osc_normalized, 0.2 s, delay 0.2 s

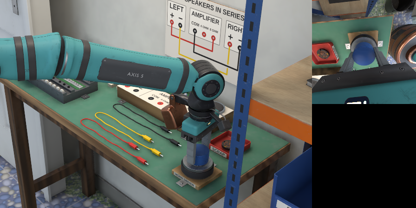R 673 -328 70, 0 1 -100, -99 -10 0, 56. Camera -231 -1012 875, 63 59 -50, 69 -72 2

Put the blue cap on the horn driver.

[0.002, -0.003, -0.001, -0.001, 0.001, -0.656, 0.15]
